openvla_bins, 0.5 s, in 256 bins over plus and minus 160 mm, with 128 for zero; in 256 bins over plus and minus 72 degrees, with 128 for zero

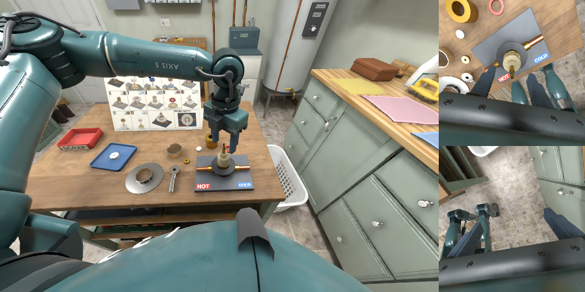R 480 61 239, 0 70 72, 99 12 -12, 110. L 14 -7 442, 0 71 71, 74 48 -48, 57. Base. Head 10 46. Camera 469, 0 -70 -72

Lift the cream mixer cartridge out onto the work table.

128 128 128 128 128 128 255 128 159 159 128 128 128 131 128 128 128 128 128
